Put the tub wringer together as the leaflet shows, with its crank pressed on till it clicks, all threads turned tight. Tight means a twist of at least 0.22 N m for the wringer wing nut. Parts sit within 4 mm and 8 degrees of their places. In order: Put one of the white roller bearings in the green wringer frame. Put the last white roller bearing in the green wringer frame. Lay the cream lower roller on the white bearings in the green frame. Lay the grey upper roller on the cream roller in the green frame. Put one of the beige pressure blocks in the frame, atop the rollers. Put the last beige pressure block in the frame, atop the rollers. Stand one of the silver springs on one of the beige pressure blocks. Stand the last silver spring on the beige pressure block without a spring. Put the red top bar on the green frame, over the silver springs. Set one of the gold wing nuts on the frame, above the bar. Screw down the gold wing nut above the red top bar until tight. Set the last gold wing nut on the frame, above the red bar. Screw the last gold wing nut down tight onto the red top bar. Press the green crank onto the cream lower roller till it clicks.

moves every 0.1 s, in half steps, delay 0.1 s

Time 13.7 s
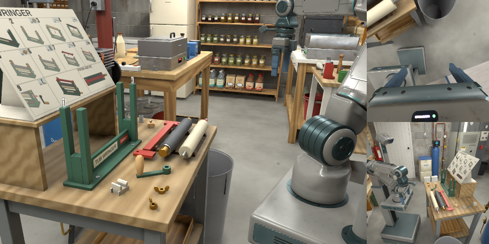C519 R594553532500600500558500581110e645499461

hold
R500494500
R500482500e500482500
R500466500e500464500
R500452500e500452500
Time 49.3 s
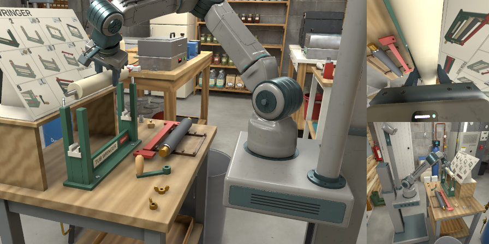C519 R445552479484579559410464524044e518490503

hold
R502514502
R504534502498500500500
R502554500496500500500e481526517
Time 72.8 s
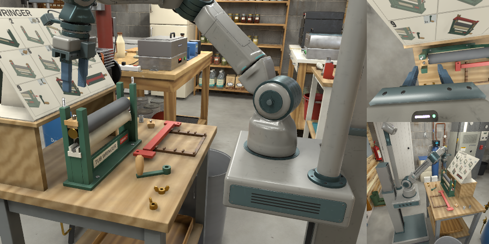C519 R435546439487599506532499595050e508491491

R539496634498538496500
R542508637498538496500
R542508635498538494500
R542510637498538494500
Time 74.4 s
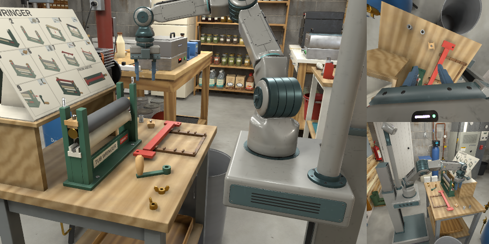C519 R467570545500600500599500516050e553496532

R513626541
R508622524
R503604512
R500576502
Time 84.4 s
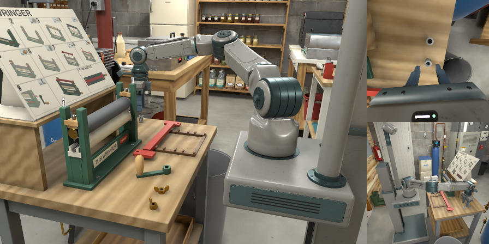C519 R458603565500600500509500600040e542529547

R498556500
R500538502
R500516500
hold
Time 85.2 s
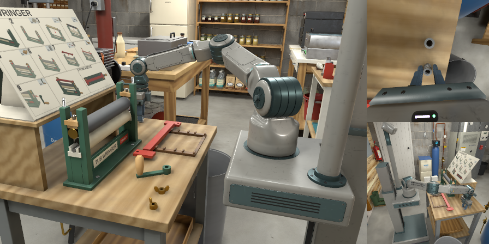C519 R457613565500600500510500600020e540533548

hold
hold
R502472500
R502442496
R498412478502502502500
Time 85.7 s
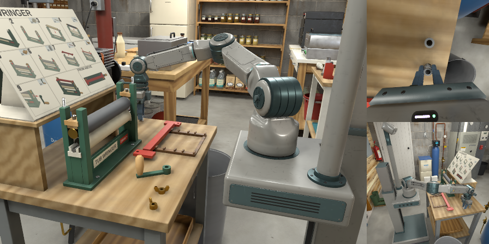C519 R458610565500600500510500600020e540532547

R497400454
R495396428500502500500
R494400410498504498500
R493406402498504498500
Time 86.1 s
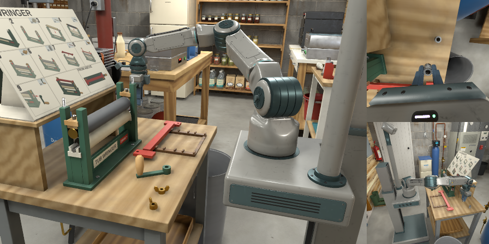C519 R457590555500600501512499599020e543520544

R495406400500504500500
R495404400500504500500
R495404398500504500500
R493406400498504498500
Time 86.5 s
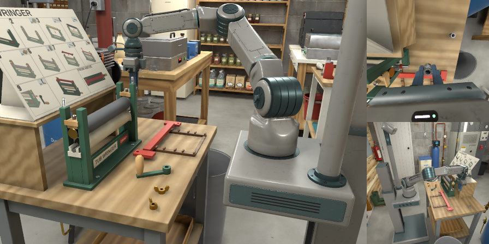C519 R455569532500600501515499599020e543503534

R495408402498506498500
R493412406
R496422412500506500500
R495462434500510500500
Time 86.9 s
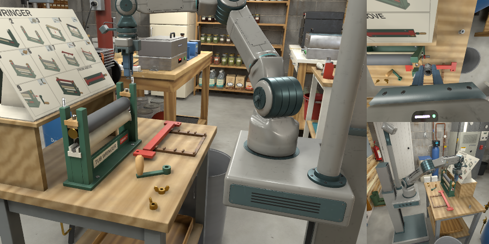C519 R454553515500600500518500598020e541495527

R499504462500516500500
R499520486500512500500
R500510496500506500500
hold
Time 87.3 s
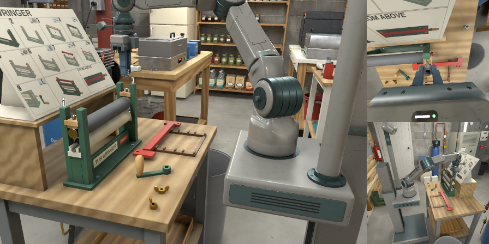C519 R454552508500600501526499597020e540491523

hold
hold
hold
R500516500
R500532500498500500500
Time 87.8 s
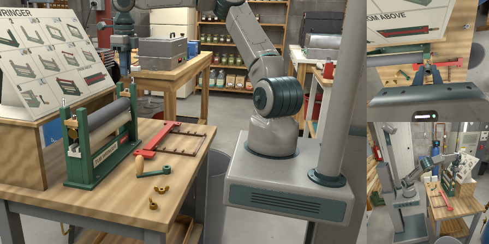C519 R453552508500600501526499596020e540491523

R500540500e495520516
R500536500
R500532500
R500526500
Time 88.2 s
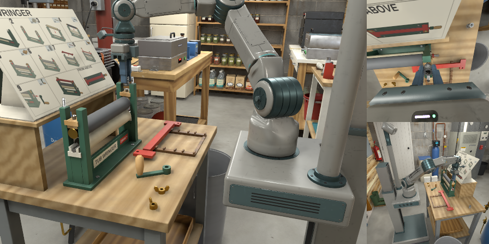C519 R453560508500600500526500596020e539495526

R500524500
R500520500
R500512500
hold
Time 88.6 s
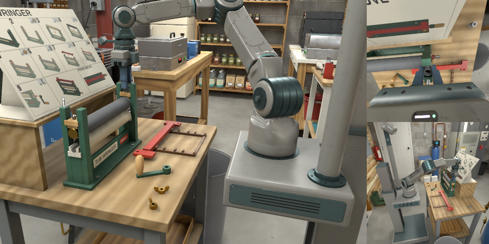C519 R453564508500600500526500596020e538496526

hold
R500500500500498500512
hold
hold
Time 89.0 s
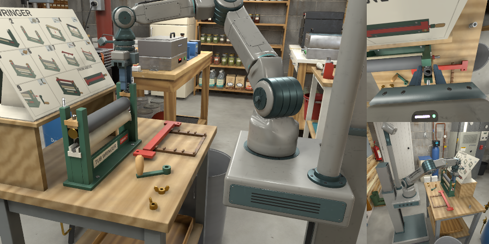C519 R453564508500600500526500597032e538496526

hold
R500496500500500500508
R500474500
R500450504
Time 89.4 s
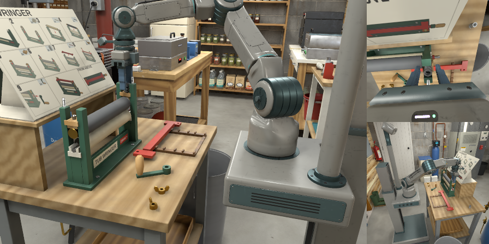C519 R453564508500600500526500597040e538496526

R498434522500498500500
R491438547500494500500
R482474583500492500500
R476516610500494500500
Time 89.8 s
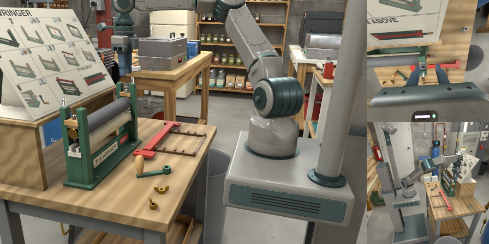C519 R452552516500600500522500597040e539495526

R475542624500496500500
R475546626502496500500
R476548622502496500500
R474556620500496500500
